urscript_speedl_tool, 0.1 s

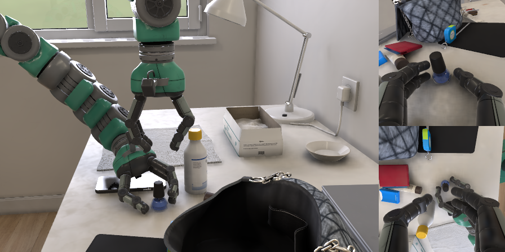R -55 244 672, 0 100 1, -100 0 8, 32, tips 0 -25 145, 12 24 146, -12 25 147. L -69 372 694, 47 38 -80, -88 21 -42, 40, tips 0 29 146, 12 -28 146, -12 -28 146. Camera 390, 0 30 95, 100 2 0

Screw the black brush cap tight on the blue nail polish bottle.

speedl(in_tool([0.000, 0.000, 0.000, 0.00, 0.00, 0.00]), a=5) # right
rq_move(190) # right
set_thumb([0.000, 0.000, 0.000]) # right
set_index([0.000, 0.000, 0.000]) # right
set_middle([0.000, 0.000, 0.000]) # right
speedl(in_tool([0.000, 0.000, 0.000, 0.00, 0.00, 0.00]), a=5) # left
rq_move(176) # left
set_thumb([0.000, -0.053, 0.003]) # left
set_index([0.000, -0.075, 0.005]) # left
set_middle([0.000, 0.043, 0.012]) # left
